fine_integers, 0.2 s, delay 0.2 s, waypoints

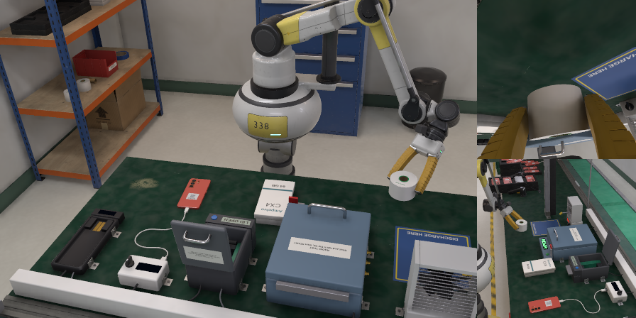R 350 478 93, 61 -41 -67, 53 84 -3, 76. Camera 1692 391 1033, -80 -26 -54, -28 96 -6
34982,47786,9321,6362,22430,-3158,7563

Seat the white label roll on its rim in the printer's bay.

36916,45174,18359,7156,24079,-3283,6592
